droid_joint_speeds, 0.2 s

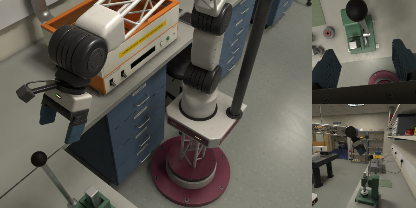R joints -7 0 14 81 -4 55 8, 866 87 1408, 51 0 -86, 0 -100 0, 79. Camera 1088 545 1984, -53 -42 -73, -62 78 0

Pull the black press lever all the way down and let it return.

[0.01, 0.17, 0.01, -0.12, 0.00, -0.06, -0.01, 0.36]
